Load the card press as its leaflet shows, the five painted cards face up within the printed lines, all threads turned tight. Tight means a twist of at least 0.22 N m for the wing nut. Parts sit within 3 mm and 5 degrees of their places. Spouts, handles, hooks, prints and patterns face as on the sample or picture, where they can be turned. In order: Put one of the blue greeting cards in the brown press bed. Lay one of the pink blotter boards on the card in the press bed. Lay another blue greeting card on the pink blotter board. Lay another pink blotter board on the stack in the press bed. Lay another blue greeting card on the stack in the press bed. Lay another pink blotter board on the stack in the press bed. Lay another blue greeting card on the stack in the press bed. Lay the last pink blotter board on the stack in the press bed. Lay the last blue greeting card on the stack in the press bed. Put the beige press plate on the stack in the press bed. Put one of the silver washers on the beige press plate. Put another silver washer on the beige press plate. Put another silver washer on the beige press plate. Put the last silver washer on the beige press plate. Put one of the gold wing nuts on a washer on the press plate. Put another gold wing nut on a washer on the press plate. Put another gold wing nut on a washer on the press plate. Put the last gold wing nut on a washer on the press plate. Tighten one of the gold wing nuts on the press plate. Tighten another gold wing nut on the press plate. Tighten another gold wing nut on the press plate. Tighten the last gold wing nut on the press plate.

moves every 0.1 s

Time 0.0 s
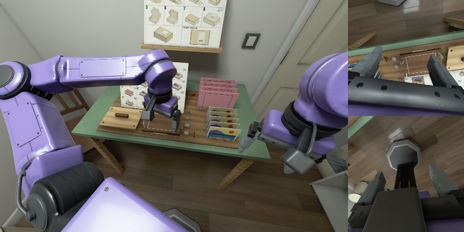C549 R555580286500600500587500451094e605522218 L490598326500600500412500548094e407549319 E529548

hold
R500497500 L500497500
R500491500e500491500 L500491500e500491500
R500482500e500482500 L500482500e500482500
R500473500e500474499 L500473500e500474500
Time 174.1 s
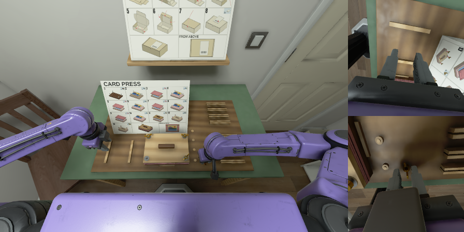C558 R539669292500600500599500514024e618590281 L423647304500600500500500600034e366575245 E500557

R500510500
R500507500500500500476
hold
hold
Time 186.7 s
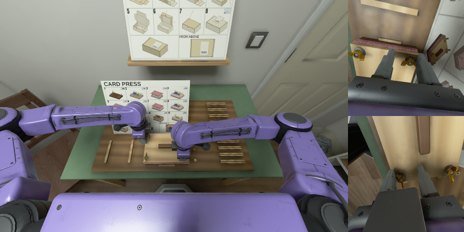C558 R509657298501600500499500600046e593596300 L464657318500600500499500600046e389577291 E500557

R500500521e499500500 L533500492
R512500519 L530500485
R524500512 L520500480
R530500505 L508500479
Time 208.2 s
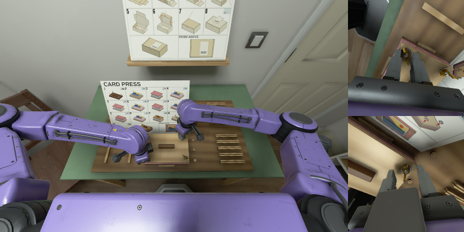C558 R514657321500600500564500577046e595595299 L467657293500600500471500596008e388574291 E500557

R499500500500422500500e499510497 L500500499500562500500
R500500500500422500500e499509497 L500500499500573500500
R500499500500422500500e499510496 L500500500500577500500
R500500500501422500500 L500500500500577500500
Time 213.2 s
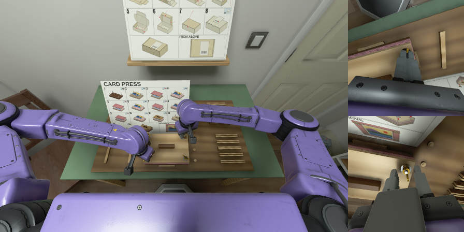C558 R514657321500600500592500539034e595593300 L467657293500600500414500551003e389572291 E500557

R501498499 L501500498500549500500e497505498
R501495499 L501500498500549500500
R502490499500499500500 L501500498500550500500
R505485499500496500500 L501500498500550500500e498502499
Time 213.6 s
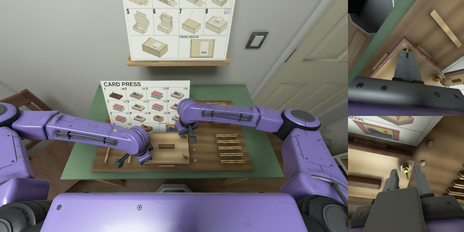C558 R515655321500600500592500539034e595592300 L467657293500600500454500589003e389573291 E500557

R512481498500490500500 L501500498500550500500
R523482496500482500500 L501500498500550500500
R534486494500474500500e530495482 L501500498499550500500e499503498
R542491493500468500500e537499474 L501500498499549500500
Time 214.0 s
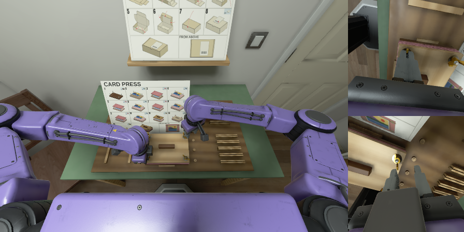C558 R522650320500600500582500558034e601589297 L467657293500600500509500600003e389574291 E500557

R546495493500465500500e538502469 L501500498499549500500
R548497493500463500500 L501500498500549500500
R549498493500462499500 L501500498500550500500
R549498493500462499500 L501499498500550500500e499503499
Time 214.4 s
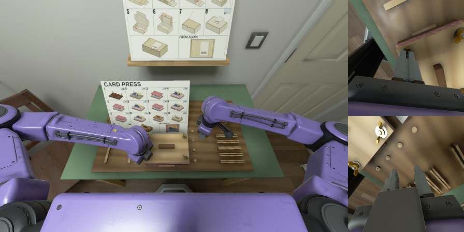C558 R538649318500600501551500586034e614589286 L467657293500600500559500581006e388575290 E500557

R548499492500463499500 L501499498500551500500
R486500502500511500500e490502511 L500500500500486500500
hold
hold
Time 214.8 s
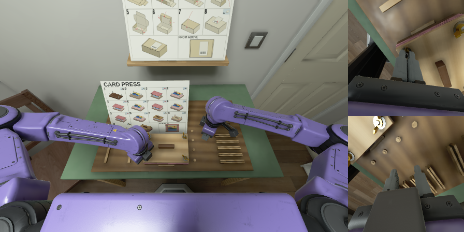C558 R538649318500600501550500586034e616589284 L467657293500600500557500582005e388575291 E500557

hold
hold
hold
R505500498500496500500 L500500499500503500531
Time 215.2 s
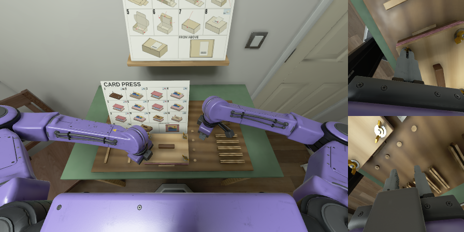C558 R537649319500600501554500584034e614589286 L467657294500600500552500585008e388575291 E500557

R511500498500491500500 L500499499
R523500496500481500500 L500496499
R533499495500473500500 L499492500
R540499493500468500500e526495466 L496486504499499501500
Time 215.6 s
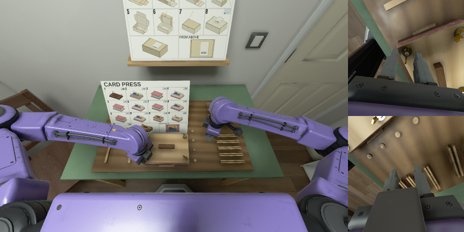C558 R544649317500600501534500594034e619588281 L467656293500600500554500584034e388575290 E500557

R541499493500467500500 L489482509497496502500
R535499494500472500500 L476484518495491503500
R525499497500479500500 L462488526493485504500
R514500498500488499500 L449492530495481503500
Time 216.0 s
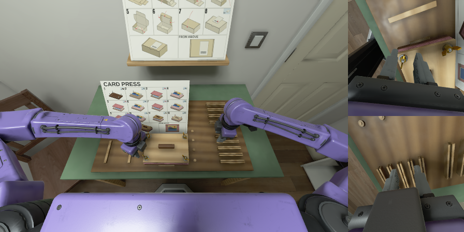C558 R555648316499600501504500600034e625585271 L459651299497600494544506589034e383570286 E500557

L440494529498478502500
L436494525502477501500
L435493521504476500500
L437493519505477500500
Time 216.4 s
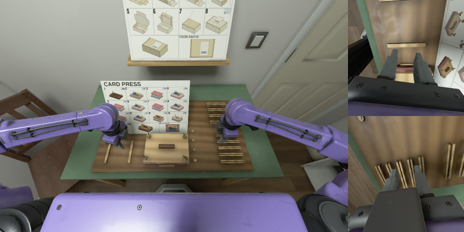C558 R556648315500600501502499600034e626585269 L438648308499600495519505598034e373570269 E500557

L441494517506479499500
L453496514505483500500
L467498511503488500500
L482499507
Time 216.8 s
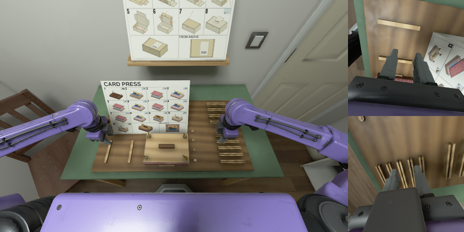C558 R556648315500600501502499600034e627585270 L423647313500600500501500600034e368572254 E500557

hold
hold
L499500500
hold
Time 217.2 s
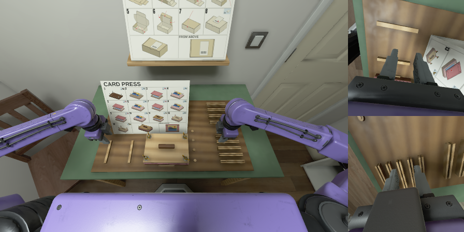C558 R556648315500600501502499600034e626585270 L422647313500600500500500600034e367573252 E500557

hold
hold
hold
hold
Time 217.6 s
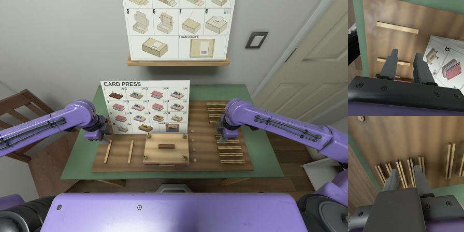C558 R556648315500600501502499600034e626585270 L422647313500600500500500600034e367573252 E500557

hold
hold
hold
hold
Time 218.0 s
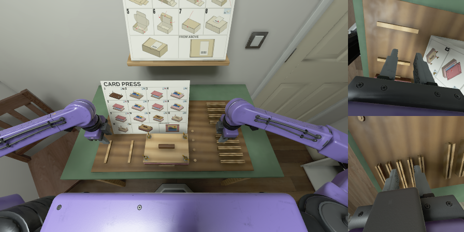C558 R556648315500600501502499600034e626585270 L422647313500600500500500600034e367573252 E500557

done
